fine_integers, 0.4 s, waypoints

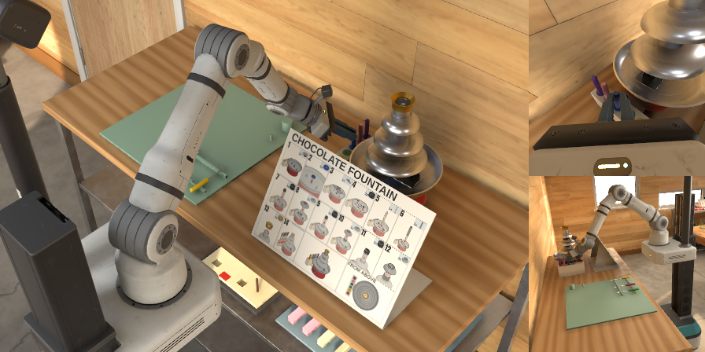R 741 14 127, 60 -56 -57, -68 -73 0, 11. Base. Camera -453 -906 1384, 50 53 -68, 71 -71 -3
74067,1383,12706,23403,-9277,12313,1053,0,0,0

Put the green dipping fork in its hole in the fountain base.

74060,1382,12679,23415,-9276,12289,2553,0,1,0
